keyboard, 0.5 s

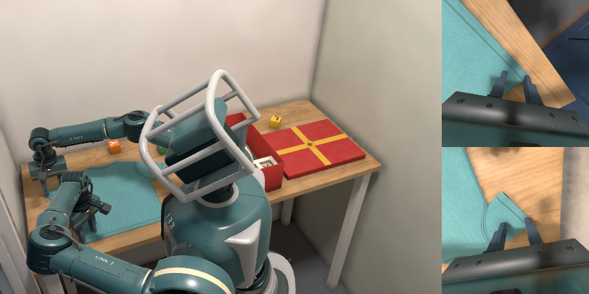R -543 1009 1055, -1 100 -1, -91 -1 -41, 38. L -386 1010 869, 0 100 0, -51 0 -86, 35. Base. Camera 1033, 1 61 79, 100 -2 0

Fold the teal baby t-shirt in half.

R> d1 f5 L> d1 f5 w3
